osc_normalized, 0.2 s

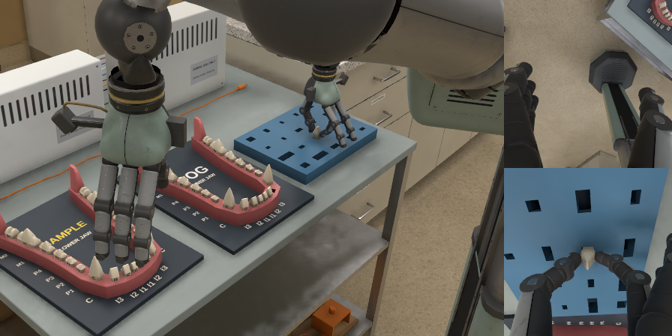R 265 -574 57, 0 0 -100, -86 50 0, 15, tips 0 -17 145, 23 94 136, 0 16 147, -23 93 136. L 425 316 403, 0 0 -100, 0 -100 0, 126, tips 0 76 145, 23 -74 147, 0 -74 147, -23 -74 147. Base. Camera 203 929 882, 13 -83 -54, -98 -18 5

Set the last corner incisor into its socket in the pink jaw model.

[0.000, 0.007, 0.067, 0.000, 0.000, 0.000, 0.99, 0.000, 0.000, 0.000, 0.000, 0.000, 0.000, 0.000, 0.000, 0.000, 0.000, 0.000, 0.000, 0.000, 0.000, 0.000, 0.000, 0.000, 0.000, -1.00, 0.000, 0.000, 0.000, 0.000, 0.000, 0.000, 0.000, 0.000, 0.000, 0.000, 0.000, 0.000, 0.000, 0.000, 0.000]
